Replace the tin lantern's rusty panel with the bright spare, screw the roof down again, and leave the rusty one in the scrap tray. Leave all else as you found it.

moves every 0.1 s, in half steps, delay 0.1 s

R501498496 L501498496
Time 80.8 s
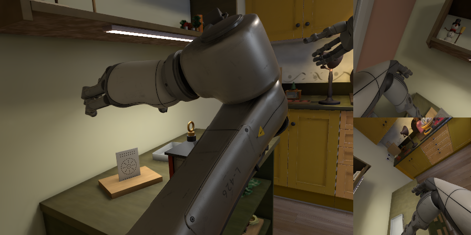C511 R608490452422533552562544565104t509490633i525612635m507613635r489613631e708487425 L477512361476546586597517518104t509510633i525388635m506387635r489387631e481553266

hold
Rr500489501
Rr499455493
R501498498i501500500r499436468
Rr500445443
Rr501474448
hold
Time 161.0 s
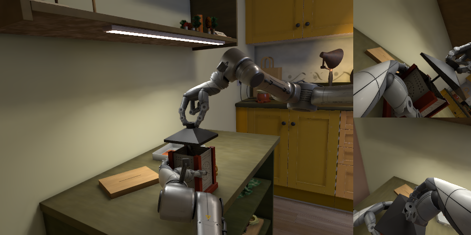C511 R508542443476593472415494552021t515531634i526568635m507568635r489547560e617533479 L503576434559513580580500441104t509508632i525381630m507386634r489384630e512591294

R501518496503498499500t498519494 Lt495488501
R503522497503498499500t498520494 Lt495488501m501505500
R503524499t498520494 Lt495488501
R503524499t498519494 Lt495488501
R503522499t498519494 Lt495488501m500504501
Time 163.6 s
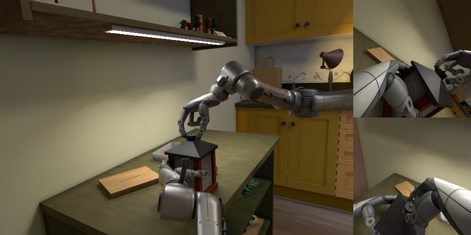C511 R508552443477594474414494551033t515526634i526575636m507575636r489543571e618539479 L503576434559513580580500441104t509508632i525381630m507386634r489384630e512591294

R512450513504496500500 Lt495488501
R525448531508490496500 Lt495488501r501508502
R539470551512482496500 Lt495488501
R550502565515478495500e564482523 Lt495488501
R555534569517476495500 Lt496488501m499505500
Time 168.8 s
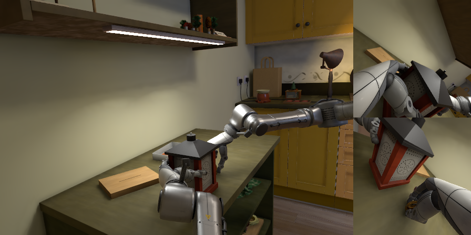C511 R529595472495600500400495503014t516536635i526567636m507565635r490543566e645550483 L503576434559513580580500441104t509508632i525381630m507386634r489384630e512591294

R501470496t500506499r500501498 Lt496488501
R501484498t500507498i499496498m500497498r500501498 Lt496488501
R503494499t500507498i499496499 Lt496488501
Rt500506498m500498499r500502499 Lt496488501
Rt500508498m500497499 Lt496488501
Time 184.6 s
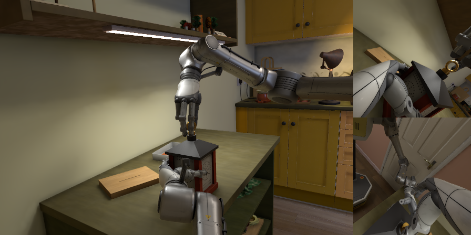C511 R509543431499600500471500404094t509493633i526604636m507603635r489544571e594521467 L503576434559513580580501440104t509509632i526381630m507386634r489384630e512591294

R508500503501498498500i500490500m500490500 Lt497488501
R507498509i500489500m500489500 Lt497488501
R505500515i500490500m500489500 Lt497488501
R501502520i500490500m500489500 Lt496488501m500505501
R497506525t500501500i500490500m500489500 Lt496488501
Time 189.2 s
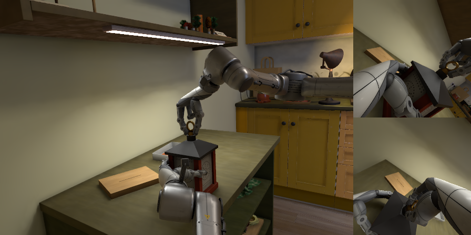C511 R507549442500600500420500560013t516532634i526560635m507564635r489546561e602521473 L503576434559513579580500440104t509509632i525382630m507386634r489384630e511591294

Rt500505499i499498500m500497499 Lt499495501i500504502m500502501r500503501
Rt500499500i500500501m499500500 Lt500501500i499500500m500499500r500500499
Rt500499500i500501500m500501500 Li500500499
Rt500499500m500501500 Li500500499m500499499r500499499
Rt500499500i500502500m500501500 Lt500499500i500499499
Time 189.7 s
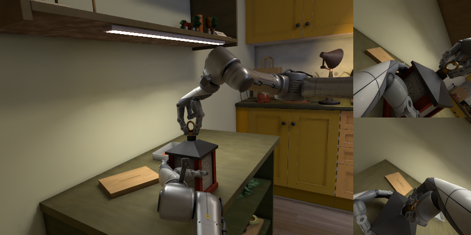C511 R507549442500600500420500560016t515531634i527560635m506565635r489546561e602521473 L503576434559513580580500440104t509512632i525380629m507385634r489383629e511591294

Rt500498500i500503500m500502500 Lt500501500i500498499m500498498r500498499
Rt499494500i500508500m500508500r500499501 Lt499505499i500493496m500494496r500495497
Rt499492500i501515499m500511500r500498505 Lt499508497i500492495m500491494r500495497
Rt499495500i499513500m500509500r500497507 Lt499509495i500493496m500494497r500497498
Rt500499500i499507500m500504500r500498507 Lt500505496m500499499
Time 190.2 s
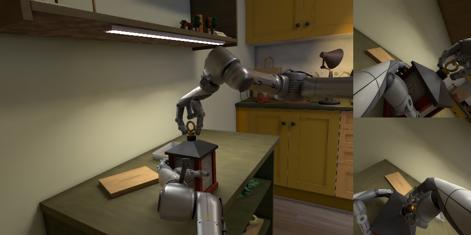C511 R507549443500600500420500561032t514524634i527572635m507574635r489545564e602521473 L503576434559513580580500441104t508517630i525373625m507377629r489378626e512591294

Rt500502500r500499505 Lt500501499i500500501m500502502r500501500
Rr500500503 Lt500498500m499503502
Lt500498501i500502502
Rt500501500r500500501 Li500503502
Li500503502
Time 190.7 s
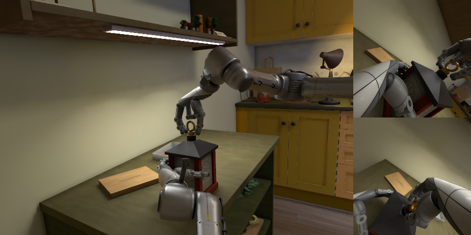C511 R507549443500600500420500561034t514525634i526576635m507576635r489543571e602521473 L503576434559513580580500441104t508519628i525372625m506379630r489379626e512591294

Lt500499500i500503502
Li500503502
Rt500499500i500501500m500501500 Lt500502499i500501500m500498499r500498499
R503496499t499496500i500504500m500504500 L500496496t499506498i500496497m500494496r500494496
R503494499t499492500i500508500m500508500 L496494492t499510497i500492494m500491494r500491494
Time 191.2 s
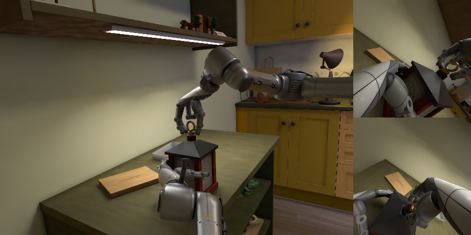C511 R507549443500600500420500561035t514525634i526576635m507576635r489543571e602521473 L503576434559513580580500441104t508519628i525376628m506378630r489378626e512591294

R503490499t498490500i500510500m500510500 L491492484t499511495i500489492m500489492r500492493
R503486499502500501500t498489500i500511500m500511500 L486488476t499510493i500489491m500489491r500492493
R504476500504500506500t498489500i500511500m500511500 L482486468t499510491i500489489m500489490r500492493
R505464498508500512500t498489500i500511500m500511500 L478484466i500492492m500492492r500491492
R507450498515500518500t499491499i500509500m500509500 L478486466t500505494i500496496r500492493
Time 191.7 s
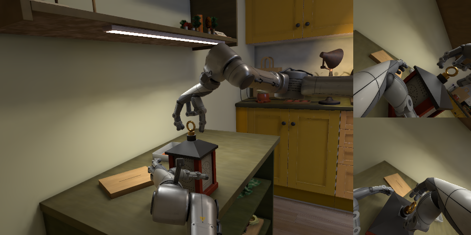C511 R507545443497600502420497560065t512511634i526592635m507591635r489543571e602520473 L499574428559513580581500441104t506535619i525361615m506362617r489364615e509588289

R510442497517500523500 L478484466i500499500r500495496
R525444503514494526500 L478486466i500501501
R543454511510488525500t500499500 L478484466
R566468524504480523500 L480484467
R583478530497474520500 L481484470
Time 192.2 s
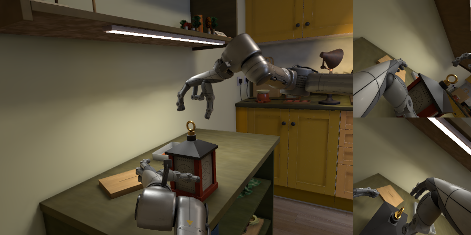C511 R512532444477596513420474554079t511503633i526599635m507599635r489543571e609518476 L492571420559513580580500441104t506538616i525359613m506359614r489358610e504580280

R593486536494470517500 L481486470
R597488538492468516500e658522541 L481486470
R595488537492468516500e660514529 L484488475
R589488535493470514500e656506515 L490490481
R573490527493476512500 L495494490e491480495
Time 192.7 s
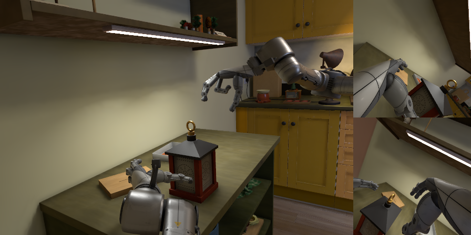C511 R534528452460592500414462534079t511503634i526599635m507599635r489543571e644523487 L487568413559513580580500441104t506538616i525359613m506359614r489358610e501571272

R551492519495484509500
R526496510496490505500
hold
R502498501
hold
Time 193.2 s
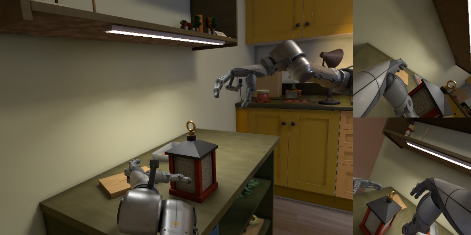C511 R543527455455589493413458525079t511503634i526599635m507599635r489543571e665522487 L486568412559513580580500441104t506538616i525359613m506359614r489358610e500568271

hold
hold
hold
hold
hold
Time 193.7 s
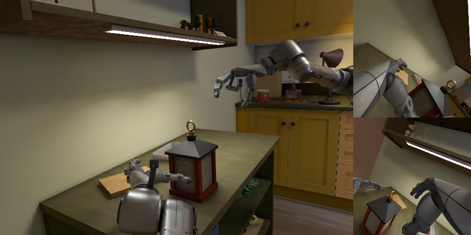C511 R543527456455589493413458526079t511503634i526599635m507599635r489543571e665522487 L486568412559513580580500441104t506538616i525359613m506359614r489358610e500569271

hold
hold
hold
hold
hold
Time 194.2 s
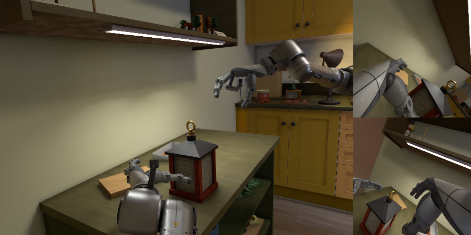C511 R543527456455589493413458526079t511503634i526599635m507599635r489543571e665522487 L486568412559513580580500441104t506538616i525359613m506359614r489358610e500569271

done
